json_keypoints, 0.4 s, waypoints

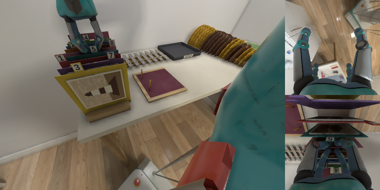R 455 -164 136, 2 -1 -100, 92 40 2, 18, tips 0 -15 123, 16 0 123, 0 16 123, -16 0 123. L 344 467 347, 0 1 -100, 0 -100 -1, 126, tips 0 73 123, 73 0 123, 0 -73 123, -73 0 123. Base. Head -45 46. Camera 133 -57 248, 49 -49 -72, -71 -71 0
{"right": {"points": [451.9, -163.7, 255.7, 437.2, -171.9, 135.3, 472.2, -156.8, 136.1], "thumb": [0.0, -15.1, 123.1], "index": [16.3, 0.0, 123.3], "middle": [0.0, 16.4, 123.2], "ring": [-16.4, 0.0, 123.3]}, "left": {"points": [344.2, 465.7, 466.6, 344.0, 393.7, 346.0, 343.7, 539.8, 347.2], "thumb": [0.0, 72.7, 123.1], "index": [72.8, 0.0, 123.1], "middle": [0.0, -72.8, 123.1], "ring": [-72.8, 0.0, 123.1]}, "base": [0.0, 0.0, 0.000], "head": [-0.786, 0.801]}

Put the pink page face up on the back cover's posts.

{"right": {"points": [451.8, -163.9, 253.9, 444.0, -169.1, 133.7, 465.3, -160.0, 134.1], "thumb": [0.0, -7.1, 123.1], "index": [8.1, 0.0, 123.4], "middle": [0.0, 8.1, 123.4], "ring": [-8.1, 0.0, 123.4]}, "left": {"points": [344.0, 465.9, 466.6, 343.9, 393.8, 346.0, 343.6, 539.9, 347.2]}, "base": [-0.1, 0.0, 0.000], "head": [-0.784, 0.801]}
